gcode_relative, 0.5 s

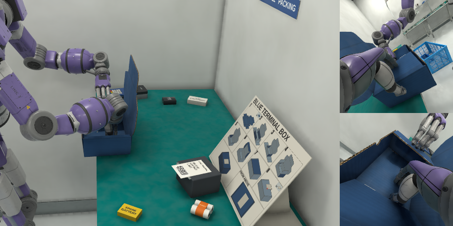R 407 -6 838, 1 -4 -100, -4 100 -4, 33, tips 15 23 124, 21 71 125, 4 72 125, -12 73 121. L 380 153 914, 1 -40 -92, -2 92 -40, 67, tips 15 -4 124, 21 -85 125, 4 -87 125, -12 -85 121. Base. Camera 337 -1369 1646, 20 87 -45, 98 -19 6

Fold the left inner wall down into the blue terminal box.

T1 G91 G1 X0.0 Y0.0 Z0.0 A0.0 B0.0 C0.0 S33.7
T2 G91 G1 X-0.4 Y-2.1 Z-10.1 A6.1 B0.4 C-0.1 S23.3
T2 M100 (thumb) 1.9 -24.7 -2.7
T2 M100 (index) -0.1 16.8 -2.0
T2 M100 (middle) -0.2 8.2 -1.1
